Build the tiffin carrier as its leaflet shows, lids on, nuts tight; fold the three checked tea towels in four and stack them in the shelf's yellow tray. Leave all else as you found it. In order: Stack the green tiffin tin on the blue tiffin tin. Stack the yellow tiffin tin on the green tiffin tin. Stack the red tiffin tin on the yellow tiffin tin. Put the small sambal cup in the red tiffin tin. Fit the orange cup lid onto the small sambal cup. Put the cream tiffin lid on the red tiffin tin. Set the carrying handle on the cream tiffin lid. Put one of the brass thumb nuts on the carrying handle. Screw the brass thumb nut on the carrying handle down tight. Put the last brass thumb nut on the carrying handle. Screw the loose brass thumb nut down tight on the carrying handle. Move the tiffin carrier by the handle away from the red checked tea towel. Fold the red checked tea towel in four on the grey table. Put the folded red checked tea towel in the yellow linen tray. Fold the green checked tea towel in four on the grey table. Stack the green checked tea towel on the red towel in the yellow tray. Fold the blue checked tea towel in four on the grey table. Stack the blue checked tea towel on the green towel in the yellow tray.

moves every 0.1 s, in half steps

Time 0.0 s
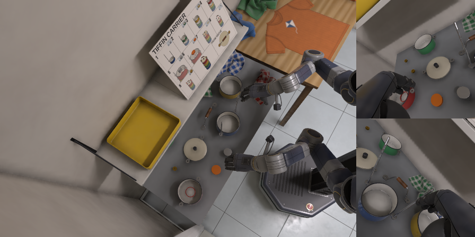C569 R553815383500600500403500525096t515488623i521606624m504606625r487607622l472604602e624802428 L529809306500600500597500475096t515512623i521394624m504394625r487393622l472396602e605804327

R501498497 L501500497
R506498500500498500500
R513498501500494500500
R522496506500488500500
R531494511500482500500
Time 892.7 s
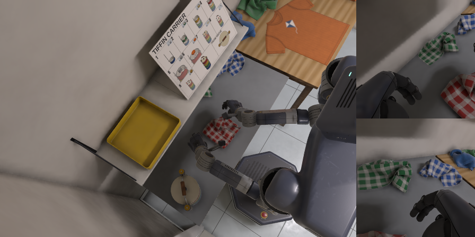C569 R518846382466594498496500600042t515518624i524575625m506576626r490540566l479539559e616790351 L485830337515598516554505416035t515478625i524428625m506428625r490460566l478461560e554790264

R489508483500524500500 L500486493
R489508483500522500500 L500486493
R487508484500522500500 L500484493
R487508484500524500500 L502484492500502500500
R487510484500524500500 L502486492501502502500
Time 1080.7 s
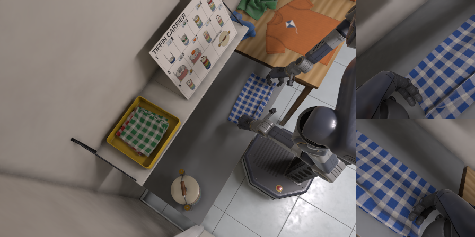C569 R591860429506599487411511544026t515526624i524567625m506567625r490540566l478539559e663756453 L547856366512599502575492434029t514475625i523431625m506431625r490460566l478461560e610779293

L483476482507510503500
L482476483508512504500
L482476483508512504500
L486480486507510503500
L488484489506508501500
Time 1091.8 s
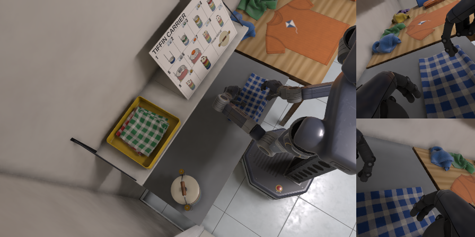C569 R576853410480598499475496597044t515517624i524576626m507576625r490540566l478539559e672801389 L535854407524597501467509406044t515482624i524424625m506424625r490460566l478461560e564808326

R498504482500514500500 L515506519499520498500
R498506482499514498500 L515506516498520501500
R496506483497516499500 L513506513498520501500
R496506483498514501500 L514506510498520501500
R496506483500514500500 L515506509498522501500
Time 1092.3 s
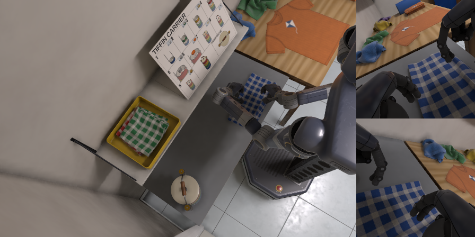C569 R574855406480598501489497599044t515517624i524576626m507576625r490540566l478539559e666804390 L539856411523597495449507414044t515482624i524424625m506424625r490460566l478461560e559805333

R496506483502514499500 L517506508498522501500
R495508484500512500500 L515504509500520500500
R495508484500512500500 L515504509500520500500
R493508483502512499500 L515506509498520501500
R493508483502512499500 L515506509499520503500
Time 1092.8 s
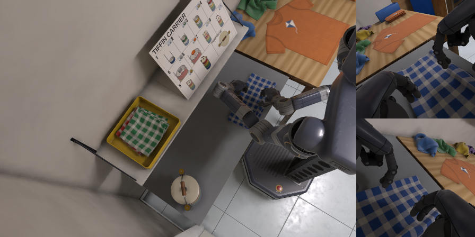C569 R573857402481598504500496600044t515517624i524576626m507576625r490540566l478539559e658807393 L542857413521597490435506424044t515482624i524424625m506424625r490460566l478461560e555802339

R495512484501512502500 L514508507499520503500
R496518486501510502500 L513518506500516500500
R495524489500508500500 L509524503500510500500
R498526494 L506528501
R501526497 L502526499500502500500
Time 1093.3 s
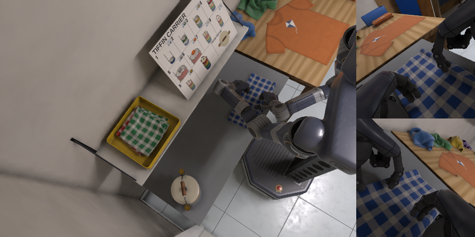C569 R571863399481598507509495599044t515517624i524576626m507576625r490540566l478539559e652809395 L545864415519597487426505433044t515482624i524424625m506424625r490460566l478461560e553799344

R501524497500500500500 L502520499
R502520499 L502512499
R502514499 L502510499
R502508499 L502508499
R502504499
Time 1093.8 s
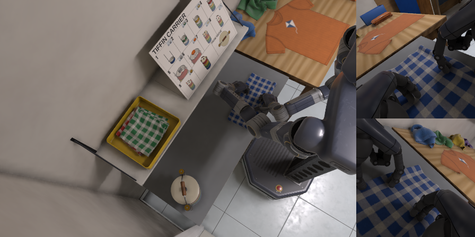C569 R571867399481598507509495599044t515517624i524576626m507576625r490540566l478539559e651809395 L545867415519597487426506433044t515482624i524424625m506424625r490460566l478461560e552798345

hold
hold
Rt500505500i500494500m500495500 L501504497t500495500i500505500m500505500
hold
Rm500495500 Lm500505500
R502502499t499504500i500494500m500495500 Lt499495500i500504500m500505500
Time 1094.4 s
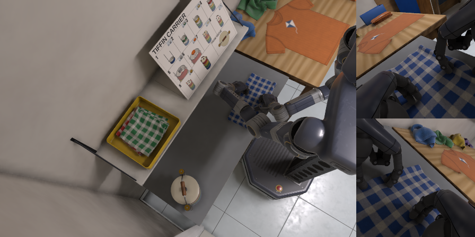C569 R571867399481598506509495599035t516521624i524571626m507572625r490540566l478539559e651809395 L545867415519597487426505433036t516479624i524429625m506428625r490460566l478461560e552797346

Ri500494500m500495500 Li500504500m500505500
Rt499504500i500494500m500495500 Lt499496500i500504500m500505500
Rt500504500i500494500m500495500 Lt499495500i500504500m500505500
Rt500504500i500494500m500495500 Lt499495500i500504500m500505500
Rt500505500i500494500m500494500 Lt499495500i500504500m500505500
